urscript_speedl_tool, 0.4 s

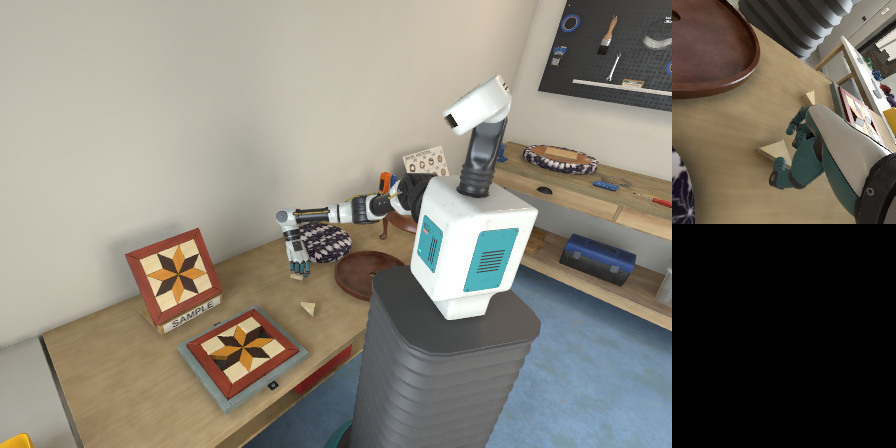R -78 859 1141, 0 100 0, 46 0 -89, 24, tips 17 19 106, 16 74 108, 7 43 74, -10 40 66, -22 39 59. Base. Camera 884, 3 48 88, 100 -7 0

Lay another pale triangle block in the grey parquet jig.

speedl(in_tool([-0.002, 0.000, 0.027, 0.00, 0.00, 0.00]), a=5)
rq_move(208)
set_thumb([0.000, 0.010, 0.000])
set_index([0.002, -0.014, 0.000])
set_middle([0.000, 0.000, 0.000])
set_ring([0.000, 0.000, 0.000])
set_little([0.000, 0.000, 0.000])
set_base([0.000, 0.000, 0.000])
